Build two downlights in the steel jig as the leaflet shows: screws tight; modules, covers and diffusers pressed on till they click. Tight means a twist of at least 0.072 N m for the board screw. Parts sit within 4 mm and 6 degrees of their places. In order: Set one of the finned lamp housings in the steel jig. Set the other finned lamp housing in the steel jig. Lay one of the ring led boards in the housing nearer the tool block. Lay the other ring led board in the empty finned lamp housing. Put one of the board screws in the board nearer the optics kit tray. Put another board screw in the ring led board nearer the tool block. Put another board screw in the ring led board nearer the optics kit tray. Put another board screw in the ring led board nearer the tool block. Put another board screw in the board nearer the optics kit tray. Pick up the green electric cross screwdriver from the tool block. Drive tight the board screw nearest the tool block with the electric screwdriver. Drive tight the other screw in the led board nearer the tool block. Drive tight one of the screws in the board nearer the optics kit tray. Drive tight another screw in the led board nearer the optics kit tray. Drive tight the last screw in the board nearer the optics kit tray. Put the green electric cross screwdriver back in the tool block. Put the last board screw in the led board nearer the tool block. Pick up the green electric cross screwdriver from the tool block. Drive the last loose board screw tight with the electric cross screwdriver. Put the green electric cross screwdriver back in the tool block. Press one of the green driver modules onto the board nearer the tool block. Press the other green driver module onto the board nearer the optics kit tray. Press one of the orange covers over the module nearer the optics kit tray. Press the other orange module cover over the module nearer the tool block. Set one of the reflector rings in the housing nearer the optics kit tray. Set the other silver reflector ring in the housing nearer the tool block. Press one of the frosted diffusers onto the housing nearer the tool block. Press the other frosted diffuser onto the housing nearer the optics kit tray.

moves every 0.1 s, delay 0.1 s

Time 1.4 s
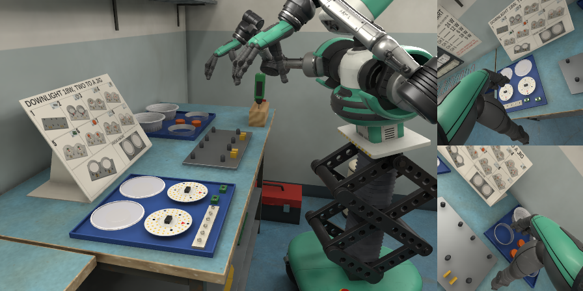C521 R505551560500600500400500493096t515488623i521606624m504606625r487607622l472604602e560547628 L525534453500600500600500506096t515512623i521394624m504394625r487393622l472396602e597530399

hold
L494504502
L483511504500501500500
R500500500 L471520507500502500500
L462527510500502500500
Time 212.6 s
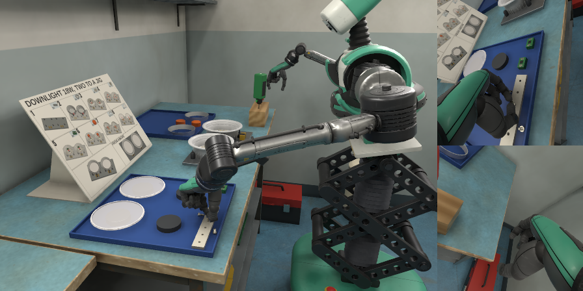C521 R572583668500600501408500540035t515513625i515581625m506543574r490540566l478539559e670564634 L492606412500600500544500410000t518465606i519446608m507456565r490458558l478459553e579542401

hold
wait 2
L499493503
L497487509500499500500
L494485523500497500500
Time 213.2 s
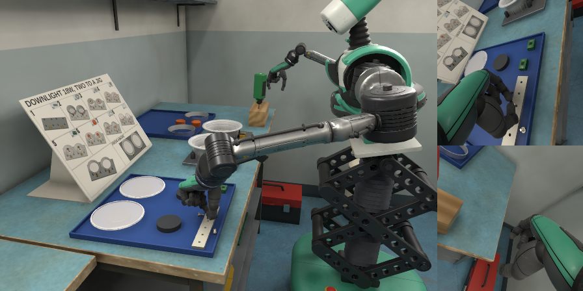C521 R572583668500600501408500540035t515513625i515581625m506543574r490540566l478539559e670564634 L491605412500600500544500410000t518465606i519446608m507456565r490458558l478459553e579542401

L491487536501495499500
L489487547501494499500
L489486552501494499500
L493486555501494499500
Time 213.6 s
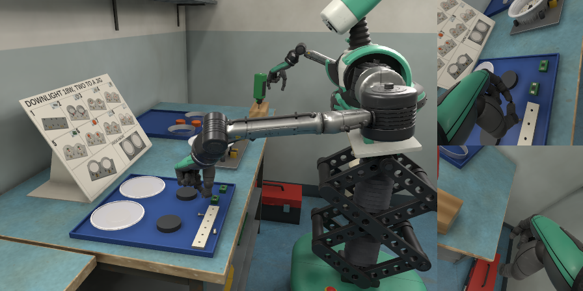C521 R572583668500600501408500540035t515513625i515581625m506543574r490540566l478539559e670564634 L488599426501600501550500413000t518465606i519446608m507456565r490458558l478459553e579541401

L498486555501495499500
L503486555501496499500
L505486555501496500500
L507489555501495500500
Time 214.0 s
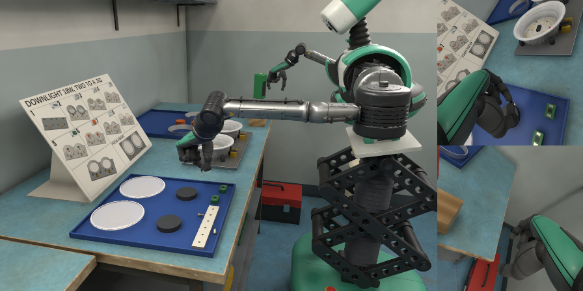C521 R572583668500600501408500540035t515513625i515581625m506543574r490540566l478539559e670564634 L487593449503600502556500417000t518465606i519446608m507456565r490458558l478459553e576541402

L508492555501495499500
L509495555501495499500
L509497555501495499500e481496508
L509500556501494499500e478494511
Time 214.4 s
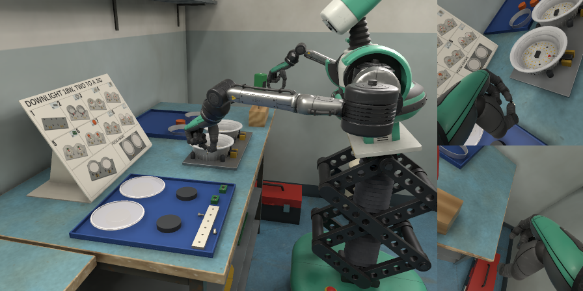C521 R572583668500600501408500540035t515513625i515581625m506543574r490540566l478539559e670564634 L490590475504600503562500422000t518465606i519446608m507456565r490458558l478459553e571540404

L509502556501494499500
L510505555501494499500
L510506555501493499500
L509508553501493500500
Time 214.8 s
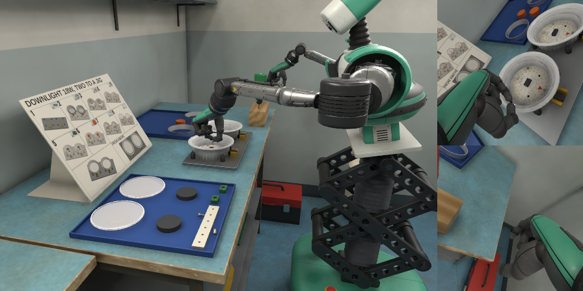C521 R572583668500600501408500540035t515513625i515581625m506543574r490540566l478539559e670564634 L494591498505600504569500427000t518465606i519446608m507456565r490458558l478459553e561538410

L509512548501494500500e472497524
L507517534501496500500
L504519520501498500500
L502514508501499500500
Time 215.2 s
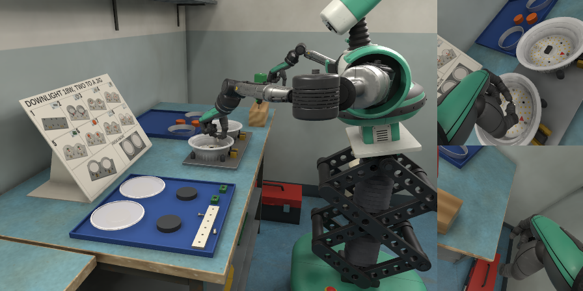C521 R572583668500600501408500540035t515513625i515581625m506543574r490540566l478539559e670564634 L497597516505600506574500432000t518465606i519446608m507456565r490458558l478459553e549538420

hold
L500500500
hold
hold
L500503502
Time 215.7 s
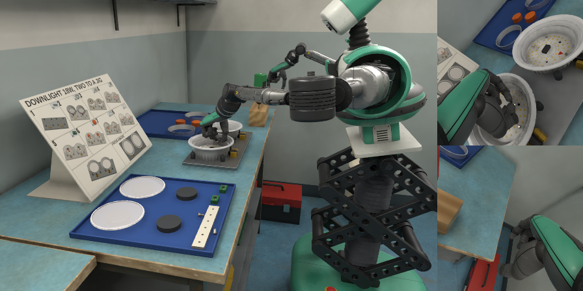C521 R572583668500600501408500540035t515513625i515581625m506543574r490540566l478539559e670564634 L497600517505600506574500433000t518465606i519446608m507456565r490458558l478459553e548539421

L500506503
L500507503
L500506501
L500504500
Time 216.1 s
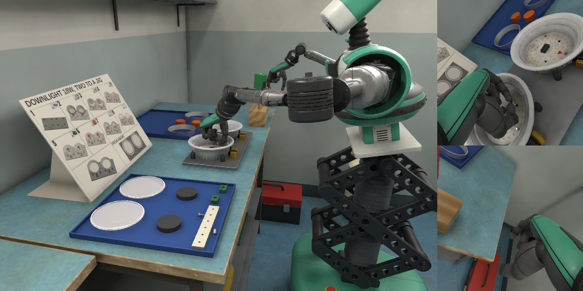C521 R572583668500600501408500540035t515513625i515581625m506543574r490540566l478539559e670564634 L497602518505600506574500433000t518465606i519446608m507456565r490458558l478459553e547540422

L500502500
L500501500
L500502500
hold
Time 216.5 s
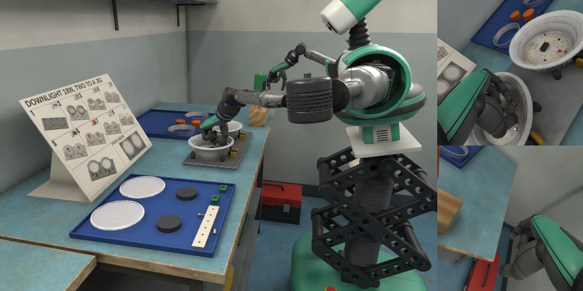C521 R572583668500600501408500540035t515513625i515581625m506543574r490540566l478539559e670564634 L497603519505600506574500433000t518465606i519446608m507456565r490458558l478459553e547540422

L500502500
hold
hold
L500499499
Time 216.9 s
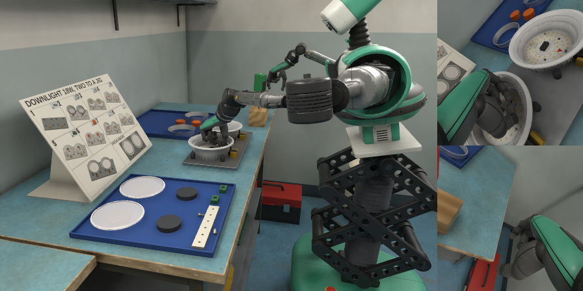C521 R572583668500600501408500540035t515513625i515581625m506543574r490540566l478539559e670564634 L497604519505600506574500433000t518465606i519446608m507456565r490458558l478459553e547540422

L500498499
L500497500
L501497500
L501497500
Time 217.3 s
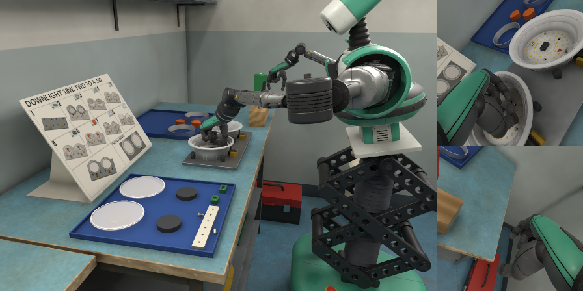C521 R572583668500600501408500540035t515513625i515581625m506543574r490540566l478539559e670564634 L497603518505600506574500433000t518465606i519446608m507456565r490458558l478459553e547540422

L501499500
hold
L500502500
L500502500
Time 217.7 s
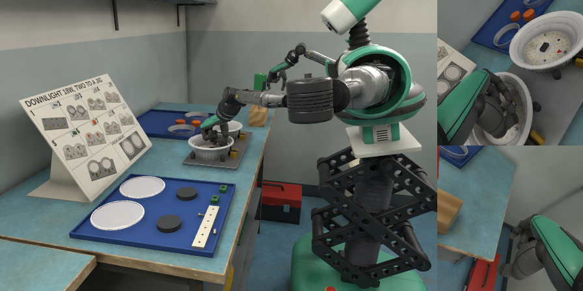C521 R572583668500600501408500540035t515513625i515581625m506543574r490540566l478539559e670564634 L498603518505600506574500433000t518465606i519446608m507456565r490458558l478459553e547540422

L500502500
L501501500
L501501500
L500501500
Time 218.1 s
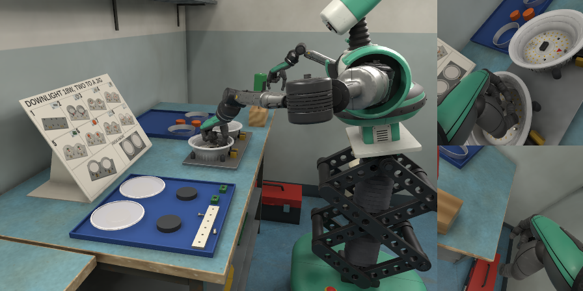C521 R572583668500600501408500540035t515513625i515581625m506543574r490540566l478539559e670564634 L498603518505600506574500433000t518465606i519446608m507456565r490458558l478459553e547540422

hold
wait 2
L501500500
L501501501
hold
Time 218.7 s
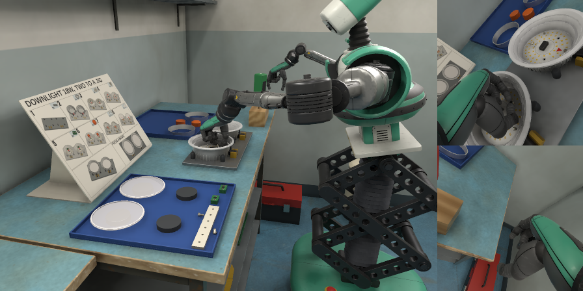C521 R572583668500600501408500540035t515513625i515581625m506543574r490540566l478539559e670564634 L498604519505600506574500433000t518465606i519446608m507456565r490458558l478459553e547541422

hold
hold
Lt499498499i500502499
Lt500500499i500501500
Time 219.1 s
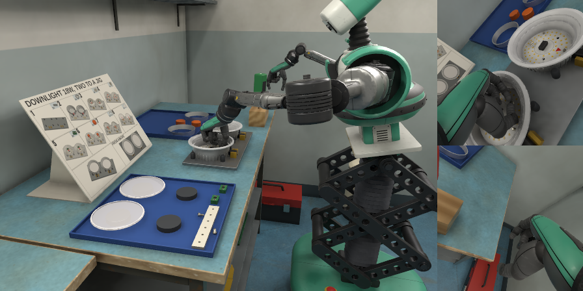C521 R572583668500600501408500540035t515513625i515581625m506543574r490540566l478539559e670564634 L498604519505600506574500433000t518465606i519446608m507456565r490458558l478459553e547541422

Lt500501500i500499500
Lt501502500i500498500
Lt500503501i499497500
Li499494500m500501503r500500502l500500502
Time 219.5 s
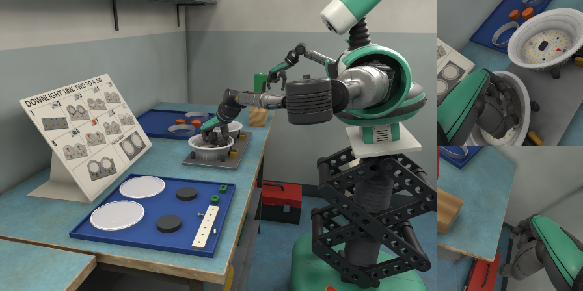C521 R572583668500600501408500540035t515513625i515581625m506543574r490540566l478539559e670564634 L498604519505600506574500433001t518466606i519444608m507456565r490458558l478459553e547541422

Lt500501500m500501506r500501504
Lm500500506l501503503
Lm499500506l501502503
Lm499501503r500500502l501501504
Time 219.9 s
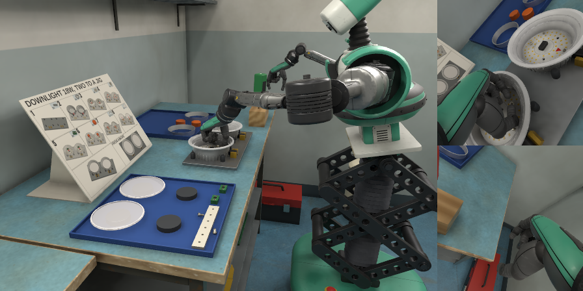C521 R572583668500600501408500540035t515513625i515581625m506543574r490540566l478539559e670564634 L498604519505600506574500433005t518468606i518439608m507456570r490460561l478461555e547541422

Lm500500502r500500502
Lm500500502r500500502l500500502
Lr500500502l500500502
L500499500r500500502l500500501
L500498500r500500502
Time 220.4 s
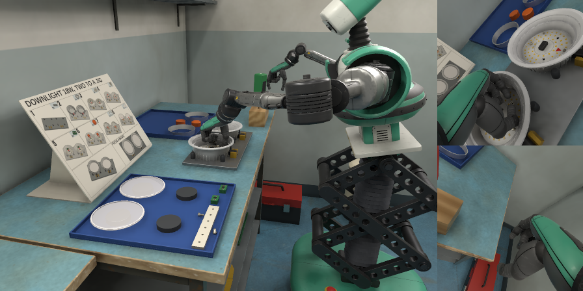C521 R572583668500600501408500540035t515513625i515581625m506543574r490540566l478539559e670564634 L498604519505600506574500433005t518467606i518439608m506457574r490460564l478461559e547541422

L500496500
L500494499
L499493499
L499492499
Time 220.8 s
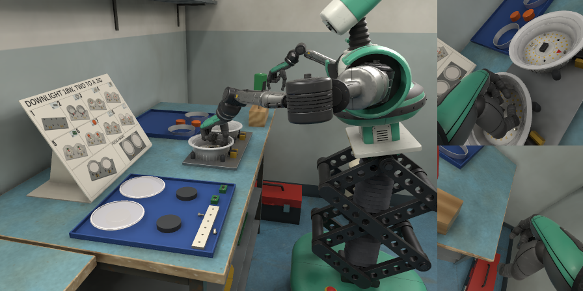C521 R572583668500600501408500540035t515513625i515581625m506543574r490540566l478539559e670564634 L498602519505600506574500433005t518467606i518439608m506457574r490460566l478461560e547540422

L499492499
L499493499
hold
hold
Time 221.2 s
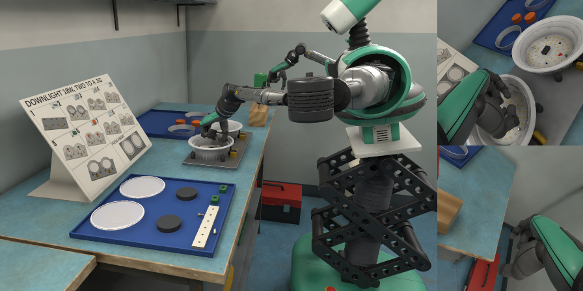C521 R572583668500600501408500540035t515513625i515581625m506543574r490540566l478539559e670564634 L497600518505600506574500433005t518467606i518439608m506457574r490460566l478461560e547539422

hold
L499489494500501500500t500501500i500499500
L498481486501503500500
L496483469501505499500
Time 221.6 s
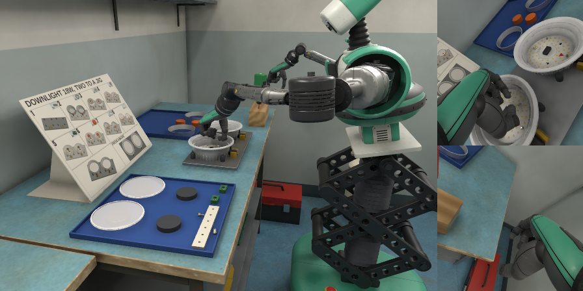C521 R572583668500600501408500540035t515513625i515581625m506543574r490540566l478539559e670564634 L497598518505600506574500432005t518468606i518438608m506457574r490460566l478461560e548539421

L494492453501508498500
L492496444501510497500e530501476
L492498443501510497500e527499480
L493498443501510497500
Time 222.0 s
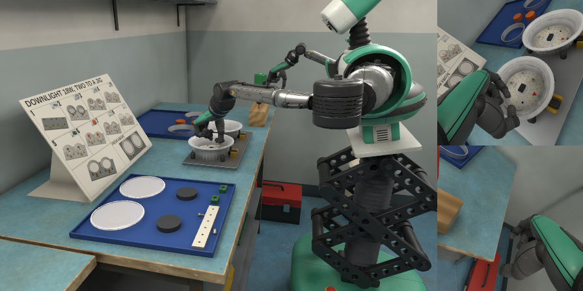C521 R572582668500600501408500540035t515513625i515581625m506543574r490540566l478539559e670564634 L494593497509599507565500424006t518468606i518438608m506457574r490460566l478461560e558539412

L493499443501510497500
L492497442502510497500
L492499442501510497500
L492500442501510497500
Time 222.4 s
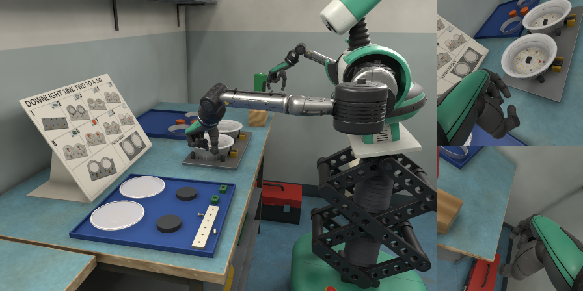C521 R572583668500600501408500540035t515513625i515581625m506543574r490540566l478539559e670564634 L492593476513599508555500417006t518468606i518438608m506457574r490460566l478461560e567540406

L492502443501511498500
L492504443501511498500
L492506443501510497500
L492507444501510497500
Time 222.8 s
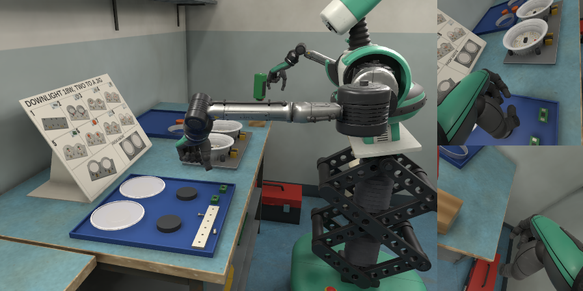C521 R572583668500600501408500540035t515513625i515581625m506543574r490540566l478539559e670564634 L489593452517598508542500409006t518468606i518438608m506457574r490460566l478461560e569541406

L492509444500510497500e478500513
L493513447500510498500e473500517
L493517452500509498500
L496523467500506498500
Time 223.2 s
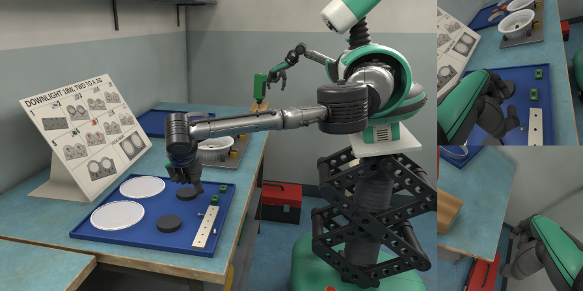C521 R572582668500600501408500540035t515513625i515581625m506543574r490540566l478539559e670563634 L486597429521597507529501404006t518468606i518438608m506457574r490460566l478461560e560541410

L498525483499503499500
L499516493
L499505498499501500500
L500500500
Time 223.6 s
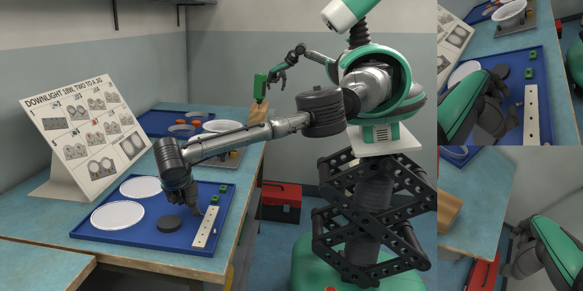C521 R572583668500600501408500540035t515513625i515581625m506543574r490540566l478539559e670563634 L485606419523597506524501403006t518468606i518438608m506457574r490460566l478461560e553545417

hold
Li500501500
L502503501500503500500t500499500
L504505502500506500500
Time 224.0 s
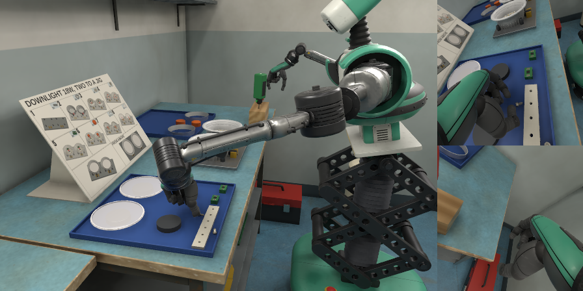C521 R572583668500600501408500540035t515513625i515581625m506543574r490540566l478539559e670563634 L485606419523597506523500403006t518468606i518438608m506457574r490460566l478461560e552545417

L505507502500507500500
L504508501500506500500
L503508501
L501507500
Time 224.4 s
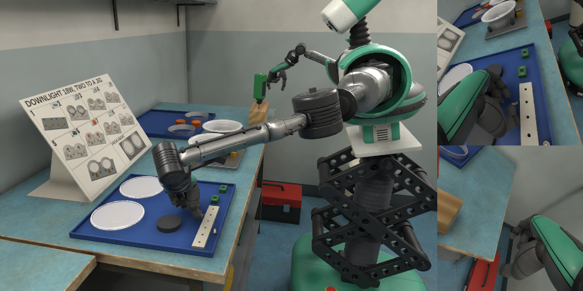C521 R572583668500600501408500540035t515513625i515581625m506543574r490540566l478539559e670563634 L486609420524597504515500401005t518468606i518438608m506457574r490460566l478461560e551546419

L500504500
L500502500
hold
hold
